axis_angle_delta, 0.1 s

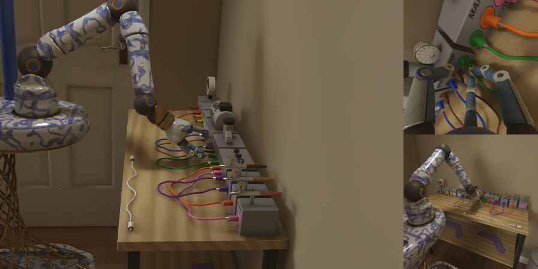R 626 -124 46, 76 1 -65, -65 1 -76, 24, tips 0 -32 146, 12 7 146, -12 7 147. Base. Camera 421 -1585 660, 13 93 -35, 99 -11 6

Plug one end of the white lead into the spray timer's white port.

position: -1.5 -0.1 1.9; rotation: -0.02 0.05 1.00 1.5; gripper: 2.4; index: 0.0 0.0 0.0; middle: -0.1 0.0 0.0
